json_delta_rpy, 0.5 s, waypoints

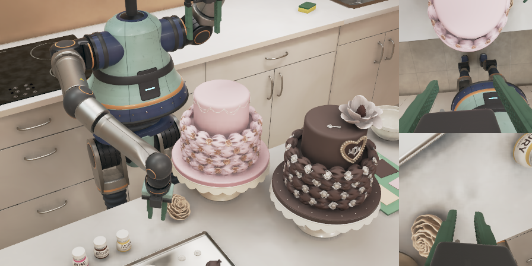R 527 -179 953, -27 5 -96, -57 -81 11, 26. L 335 93 1378, 0 0 -100, 0 -100 0, 80. Camera 1537 -628 1970, -72 42 -56, 51 86 -1

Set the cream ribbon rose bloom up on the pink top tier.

{"right": {"position": {"x": -4.3, "y": 43.0, "z": 36.0}, "rotation": {"roll": 5.1, "pitch": 5.8, "yaw": -9.2}, "grip": 1.00}}
